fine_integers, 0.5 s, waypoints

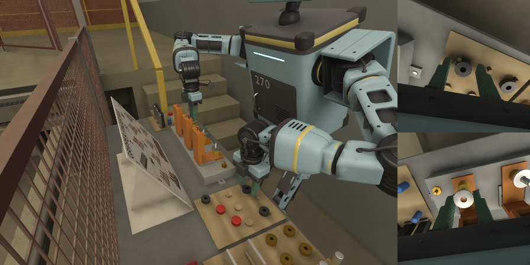R 378 -164 111, -1 0 -100, 0 100 0, 33. L 353 239 21, 0 -1 -100, -17 99 -1, 44. Base. Camera 683 643 546, -32 -79 -52, -92 40 -4
37800,-16362,11101,64,-31349,-63,3261,35303,23896,2056,2642,-31258,174,4429,0,0,0

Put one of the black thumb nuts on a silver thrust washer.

37815,-16349,10103,78,-31397,-62,2271,35245,23926,2070,2638,-31236,150,4429,17,-24,-1
